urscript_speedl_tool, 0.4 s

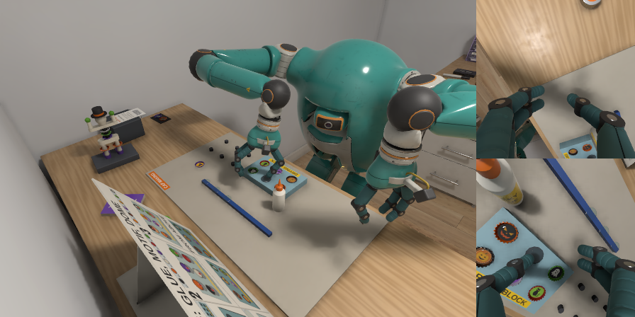R 23 506 620, -23 97 -9, -97 -23 -1, 64, tips 0 -41 141, 12 40 142, -12 40 142. L 260 440 390, 0 100 0, -97 0 -25, 34, tips 0 26 146, 12 -25 147, -12 -25 147. Base. Camera 557, -3 59 81, 100 5 0

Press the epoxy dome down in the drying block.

speedl(in_tool([-0.005, 0.000, 0.020, 0.49, -0.05, 0.09]), a=5) # right
rq_move(125) # right
set_thumb([0.000, 0.000, 0.000]) # right
set_index([0.000, 0.000, 0.000]) # right
set_middle([0.000, 0.000, 0.000]) # right
speedl(in_tool([0.000, 0.000, 0.000, 0.00, 0.00, 0.00]), a=5) # left
rq_move(185) # left
set_thumb([0.000, 0.000, 0.000]) # left
set_index([0.000, 0.000, 0.000]) # left
set_middle([0.000, 0.000, 0.000]) # left
set_base([0.000, 0.000, 0.000])
